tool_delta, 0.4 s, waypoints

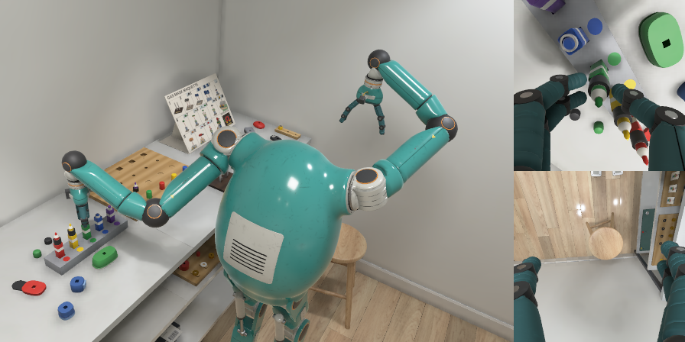R 444 663 1380, 0 100 0, -85 0 52, 126, tips 0 -75 146, 12 74 147, -12 74 147. L -501 998 1141, 0 100 1, 40 1 -92, 27, tips 0 22 146, 12 -22 146, -12 -22 147. Base. Camera 1896, 5 55 84, 100 -9 0

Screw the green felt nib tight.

L500500500500500498495t500496500i500504500m500504500 B500500500
